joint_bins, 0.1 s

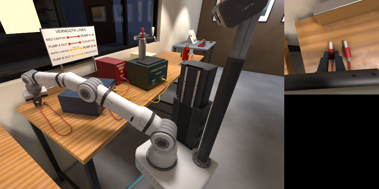R joints 58 58 35 -7 63 28, 473 -710 23, 12 -40 -91, -99 -12 -8, 14. Torso joints 310. Base. Camera 443 285 507, -57 -66 -49, -76 65 0

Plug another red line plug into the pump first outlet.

128 127 124 128 132 128 0 128 128 128 128
